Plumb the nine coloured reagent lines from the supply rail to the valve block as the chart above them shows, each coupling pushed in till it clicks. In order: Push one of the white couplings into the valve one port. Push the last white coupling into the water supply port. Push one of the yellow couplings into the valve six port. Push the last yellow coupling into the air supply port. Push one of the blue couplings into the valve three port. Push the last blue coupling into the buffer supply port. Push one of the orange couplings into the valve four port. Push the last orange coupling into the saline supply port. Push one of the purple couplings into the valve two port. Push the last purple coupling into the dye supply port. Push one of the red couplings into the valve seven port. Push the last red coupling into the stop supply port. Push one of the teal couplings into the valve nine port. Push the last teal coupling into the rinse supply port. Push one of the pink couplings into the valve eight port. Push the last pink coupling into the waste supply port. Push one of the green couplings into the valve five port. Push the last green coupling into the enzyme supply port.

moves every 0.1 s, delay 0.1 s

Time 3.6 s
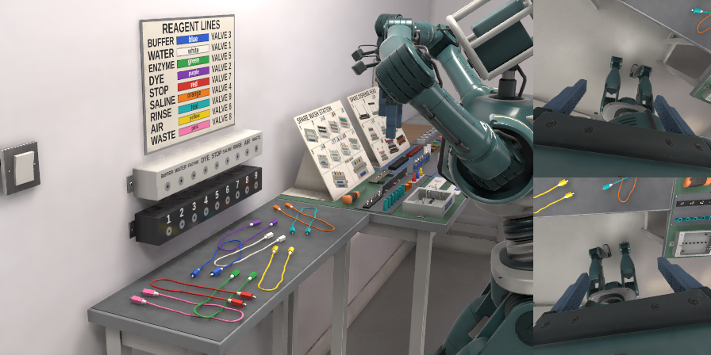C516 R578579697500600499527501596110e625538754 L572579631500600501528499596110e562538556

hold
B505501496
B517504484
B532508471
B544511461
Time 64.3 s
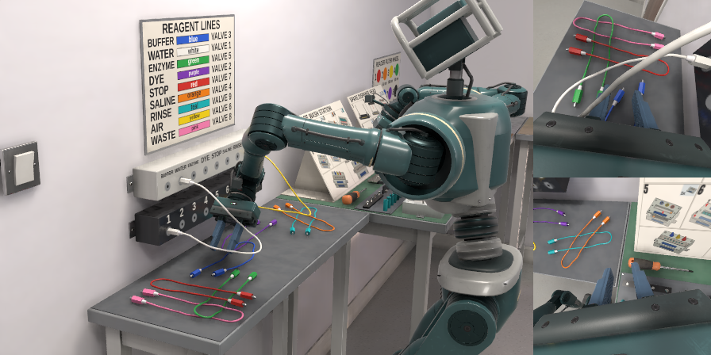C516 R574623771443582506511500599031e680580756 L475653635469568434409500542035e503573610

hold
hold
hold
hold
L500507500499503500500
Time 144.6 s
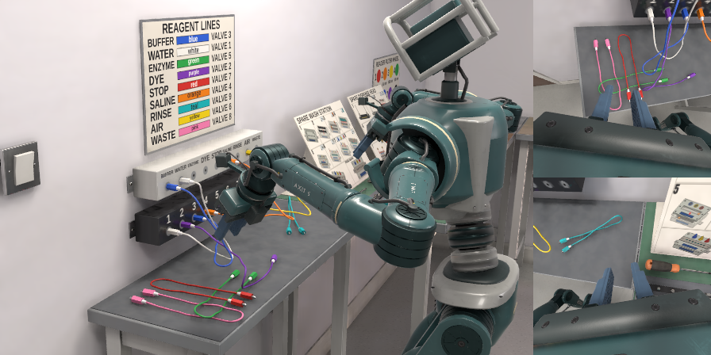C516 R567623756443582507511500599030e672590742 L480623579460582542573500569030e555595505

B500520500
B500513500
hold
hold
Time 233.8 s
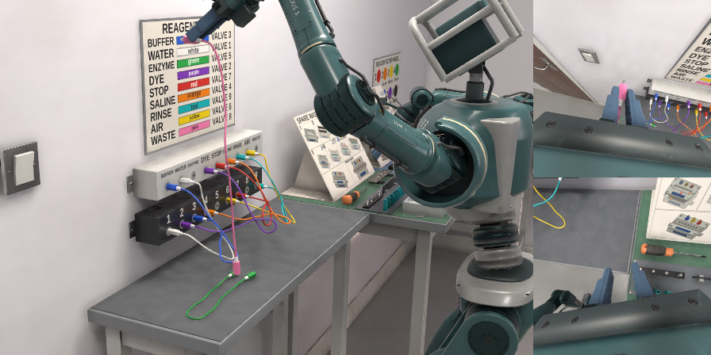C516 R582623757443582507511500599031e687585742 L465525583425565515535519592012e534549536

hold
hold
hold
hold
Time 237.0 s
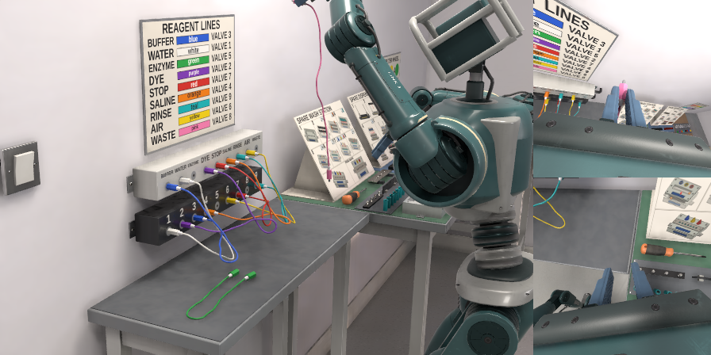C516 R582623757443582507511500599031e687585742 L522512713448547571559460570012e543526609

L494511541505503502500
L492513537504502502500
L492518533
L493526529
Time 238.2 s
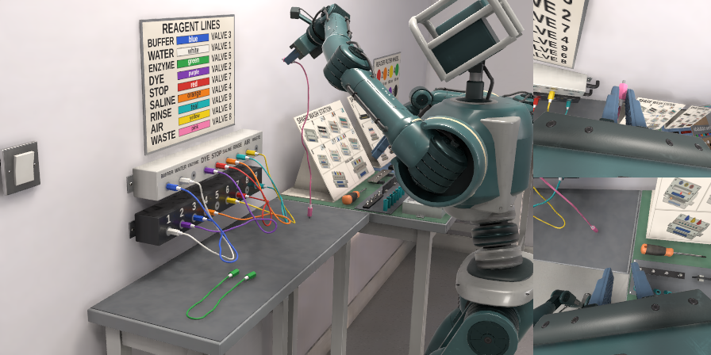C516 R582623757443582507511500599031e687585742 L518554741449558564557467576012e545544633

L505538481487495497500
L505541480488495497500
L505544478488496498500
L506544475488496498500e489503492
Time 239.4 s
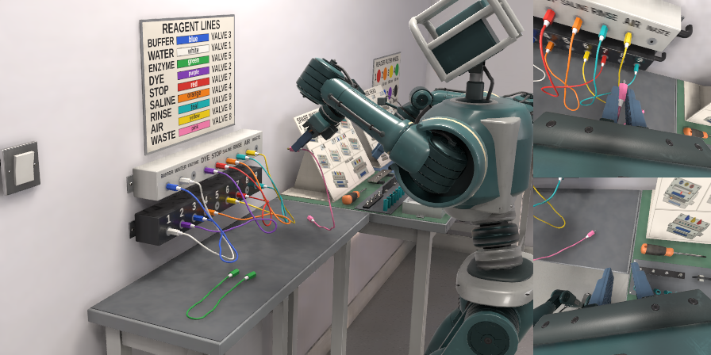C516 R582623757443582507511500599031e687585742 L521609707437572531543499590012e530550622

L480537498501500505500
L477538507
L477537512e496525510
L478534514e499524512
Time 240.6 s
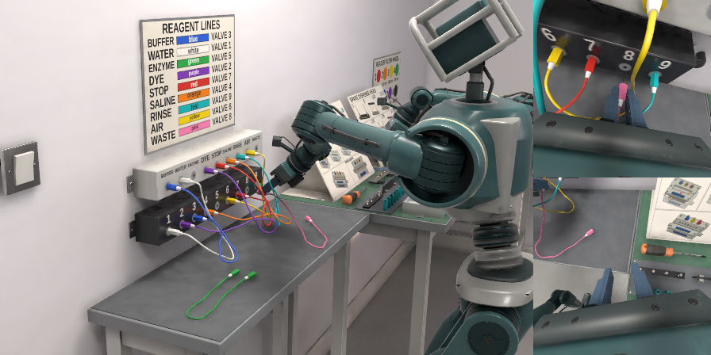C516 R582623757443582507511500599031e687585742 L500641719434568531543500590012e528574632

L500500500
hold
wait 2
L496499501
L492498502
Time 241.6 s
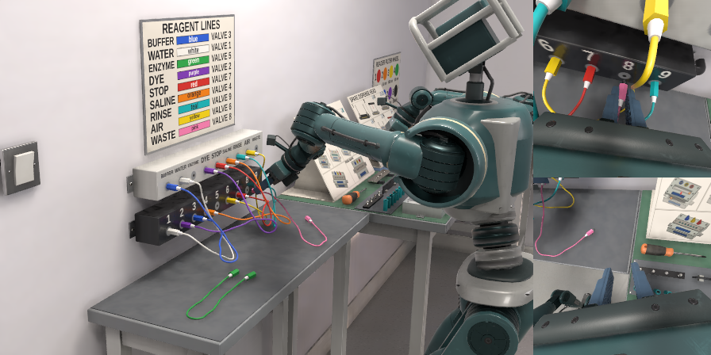C516 R582623757443582507511500599031e687585742 L496640720434568533544499590012e527575631

L492500505
L491499504
L490499505e503500504
L490499505
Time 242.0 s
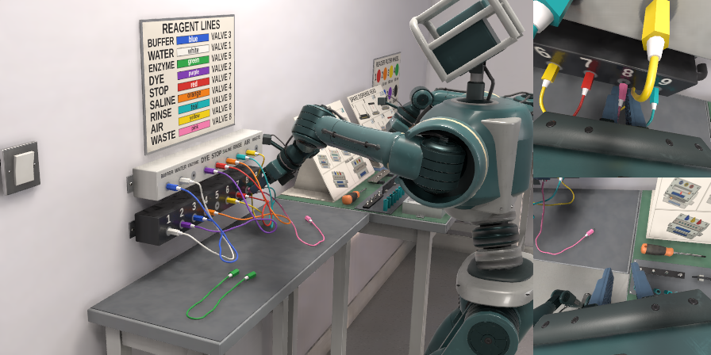C516 R582623757443582507511500599031e687585742 L493641721435568532544500590012e528577632

hold
hold
hold
L494499503
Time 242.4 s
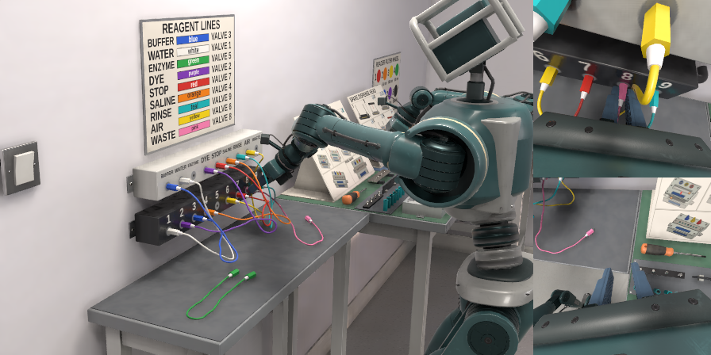C516 R582623757443582507511500599031e687585742 L492641721434568532543500590012e528576633

hold
L495499503
L498499501
L501499499
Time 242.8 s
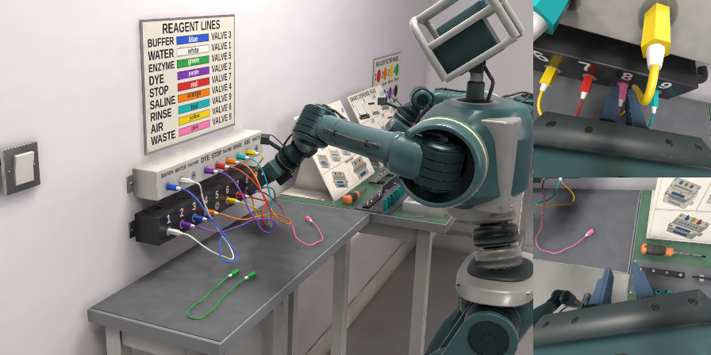C516 R582623757443582507511500599031e687585742 L492641721434568532544500590012e528576633

hold
hold
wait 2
L502499499500500500518
hold
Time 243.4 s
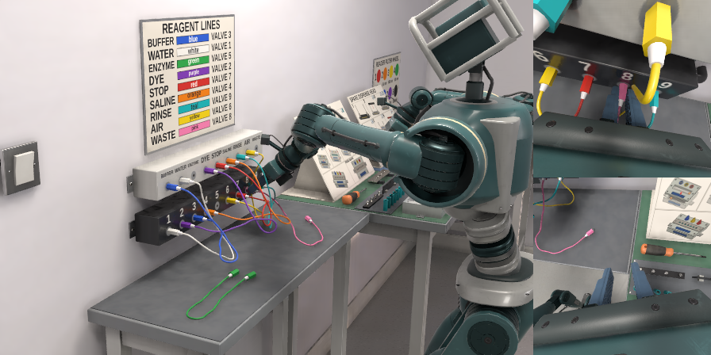C516 R582623757443582507511500599031e687585742 L492641721434568533544499590012e528576632

hold
hold
hold
hold
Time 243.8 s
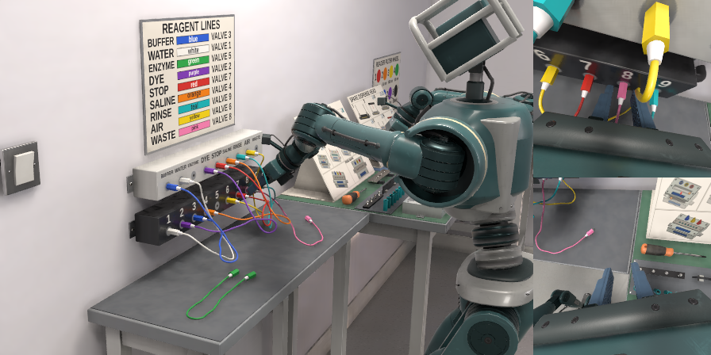C516 R582623757443582507511500599031e687585742 L493640721434568533544499590030e528576632

L501499500
L503497499
L507493497
L511489494
R498501499500502500500 L517483491
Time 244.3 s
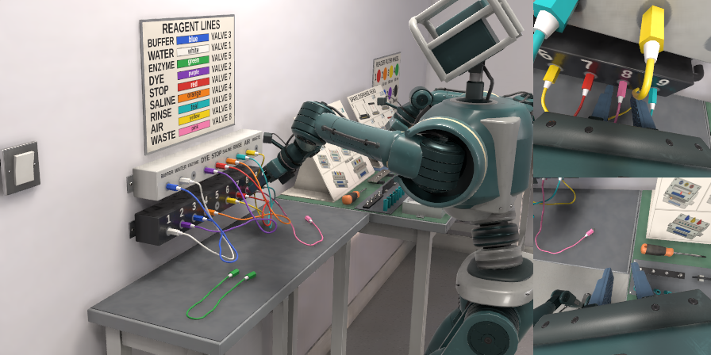C516 R582623757443582507511500599031e687585742 L494639720434568533544499590030e528574632

R494503497500504500500 L523477489
R487506494500508499500 L529473487e501474492
R480509491499512499500 L533472484e503471491
R473512488499517499500 L534474479e502472488
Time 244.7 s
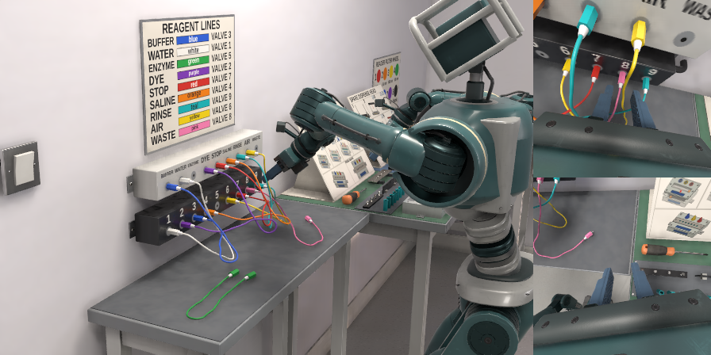C516 R579624756444582510518500598031e684585745 L504629716434567533544499590030e527565628

R468515485499521499500 L532478473499500499500e500475485
R464516483499524499500 L527482466499501499500e496477478
R463517483500525499500 L520486459499502498500e492479470
R463516483500525500500 L513490453498503498500e489482463
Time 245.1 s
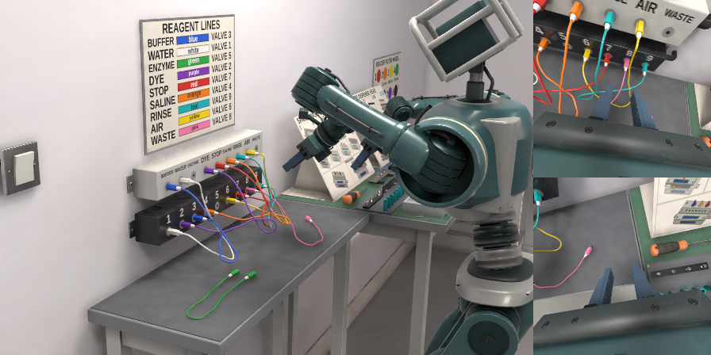C516 R565631749451584525547500588031e664585756 L518619704434568534545499589030e527553620

R463517484500525501500 L508492449498503498500e487485457
R464518483500525501500 L504493446498503497500e488487452
R463518483500525500500 L502495445497503496500e490490448
R465519484500524500500 L501497444495502495500e492494445
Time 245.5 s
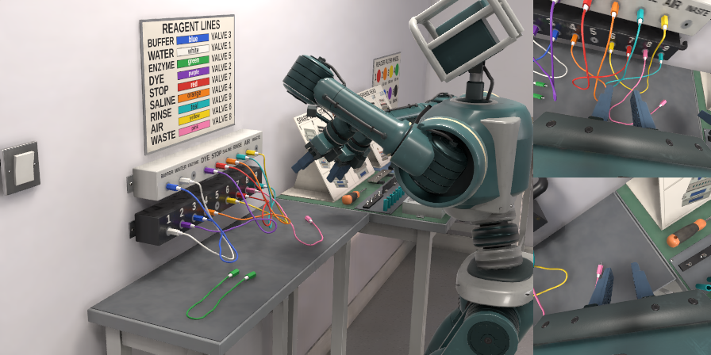C516 R549639742464583542576500564031e630589761 L522614682438570535550500587030e522546601

R469521485500521500500 L499497444493502493500e495498442
R476522488499516500500 L497497445492503490500e498502437
R483520491499511500500 L495499445491503488500e501507434
R490517495500506500500 L494501445491504486500
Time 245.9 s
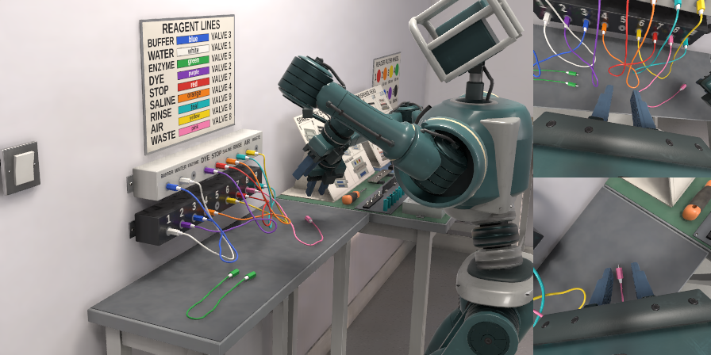C516 R534649735482584551594499535031e602596753 L521612654449581530554502584030e520546568

R496513498500502501500 L492501446493506485500
R499508499 L490502447496508486500
R500503500500500500500 L489504448500509488500
L486505449503509491500
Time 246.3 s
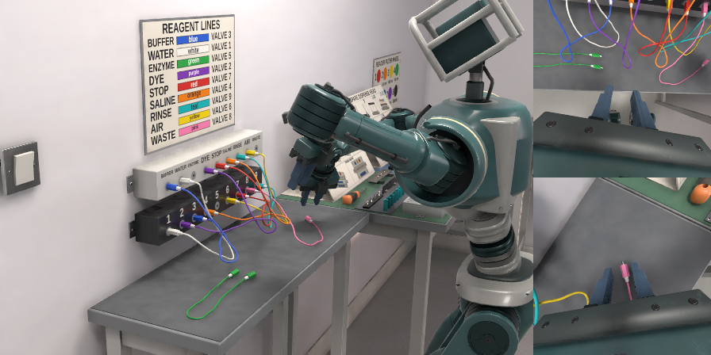C516 R532654734483584552595500531031e601598751 L517613630470591527562497578030e527561536

L484506450505508495500
L482507451507507500500
L480509452507505505500
L477510452505502508500
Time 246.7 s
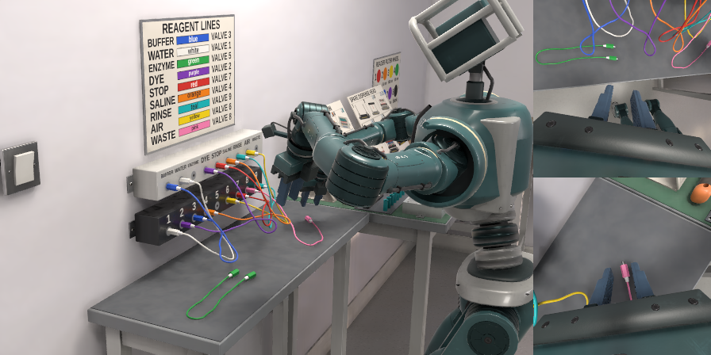C516 R532654734483584552595500531031e601598752 L511615611479590537570488570030e541578518

L475511453503500510500e546542479
L476512456501499511500e540538488
L477511462500499510500
L482509470499499507500
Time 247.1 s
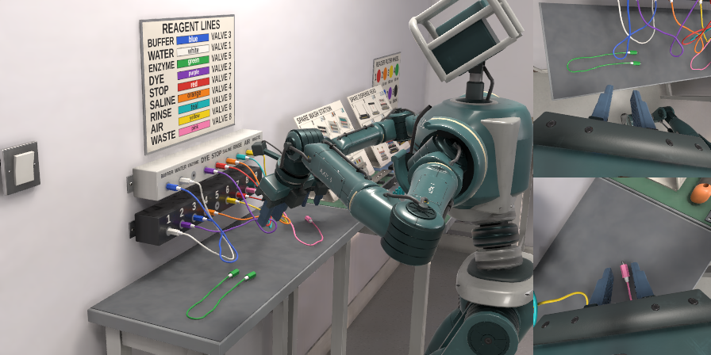C516 R532654734483584552595500531031e601598752 L501620590467584543573494568030e561597508

L487506480499498505500
L493503489499499503500
L497501495
hold
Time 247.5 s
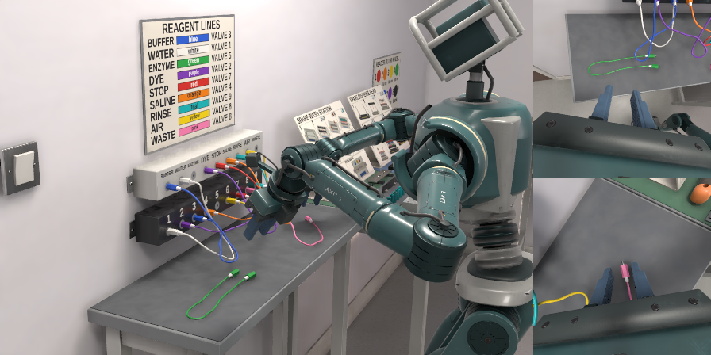C516 R532654734483584552595500531031e601598752 L495623580460582542572500569030e569601507

hold
hold
hold
R500505500500499500500
R500510500
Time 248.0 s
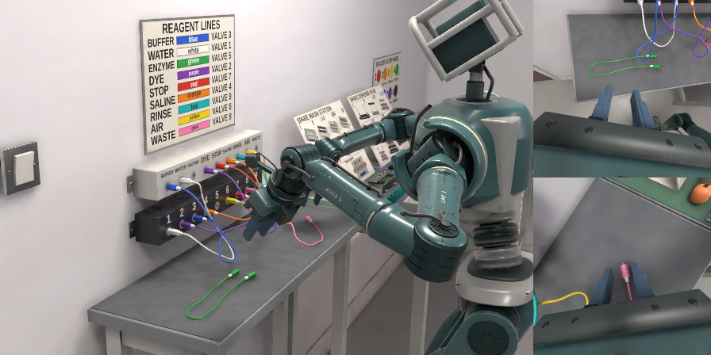C516 R532654734483584552595500531031e601598751 L495623580460582541572500569030e569601507

R500516501500498500500
R499520500
R499520500500499501500
R499517500
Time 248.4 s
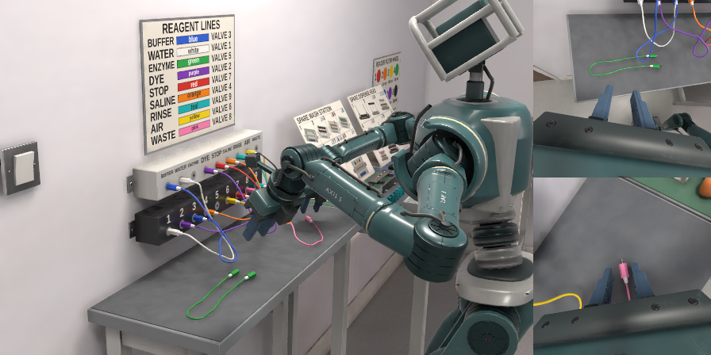C516 R532662734482584551594500533031e601602751 L495623580460582541572500569030e569601507

R500512500500499500500
R500508500
hold
hold
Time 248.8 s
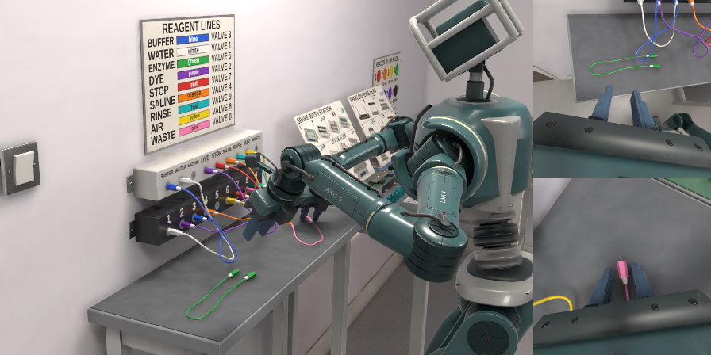C516 R532666734481584551594500534031e601604750 L495623580460582541572500569030e568601507

hold
R500500500500500500469
hold
hold
hold
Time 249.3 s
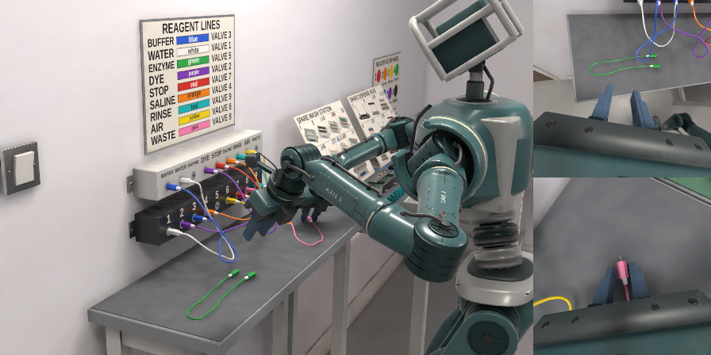C516 R532667734481584551594500534019e601604750 L495623580460582541572500569030e568601507

hold
hold
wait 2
R500497500
R500492500
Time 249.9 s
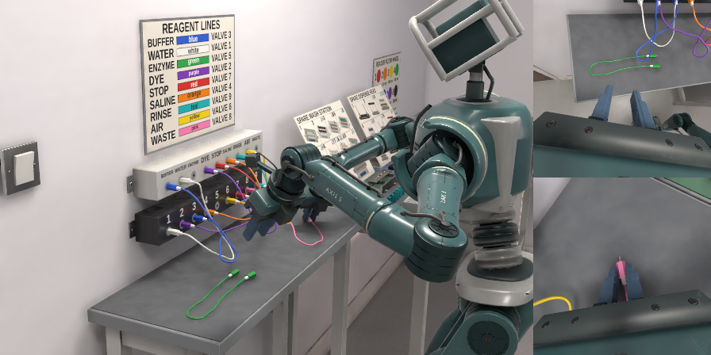C516 R532666734481584551594500534014e601604750 L495623580460582541572500569030e568601507

R500482500500499500500
R500473500500498500500
R498464499500497500500
R496456499500495500500e500480504
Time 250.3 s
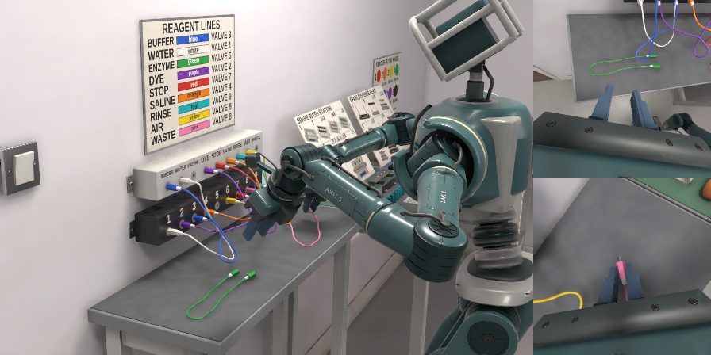C516 R532657734480584551593500537014e602601752 L495623580460582541572500569030e568601507

R494452498500494500500e501475505
R493449497500493500500 L500500500
R491448497501492499500
R490448497501490499500
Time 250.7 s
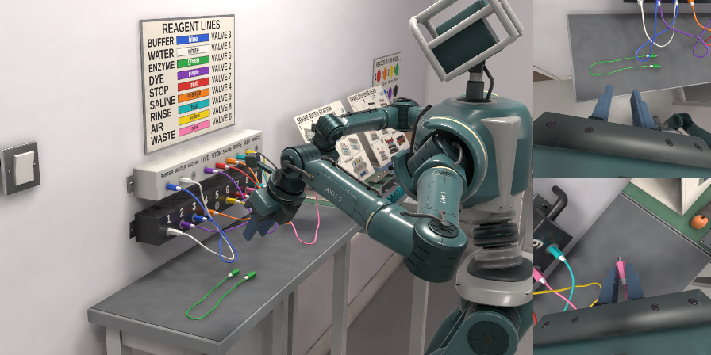C516 R529632733474584548588500547014e602589753 L495623580460582541572500569030e568601507

R488448496500489500500
R488448496500488500500e499475499
R485450495500486500500e497475497
R482452494500484501500e496479496
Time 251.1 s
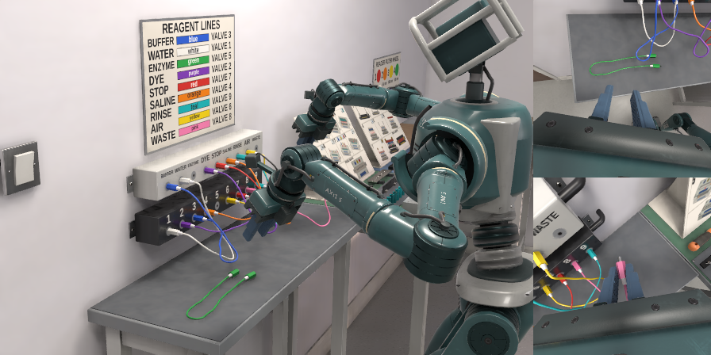C516 R524612731467584543579500561014e601581753 L495623580460582541572500569030e568602507

R480461493501482501500e496484496
R478473492501480500500
R478491494500480500500
R479508496500483501500
